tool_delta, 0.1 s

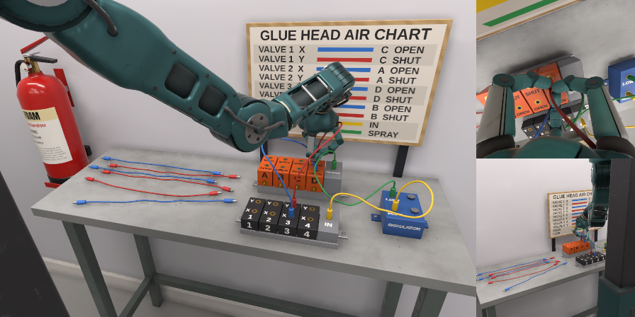R 203 431 771, 15 98 8, 43 1 -90, 8, tips 0 -17 136, 3 2 135, -15 9 135. Base. Camera 534, -3 48 87, 100 5 0

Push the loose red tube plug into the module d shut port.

R494493515500500501492t500505497i495497496m505497498 B500500500
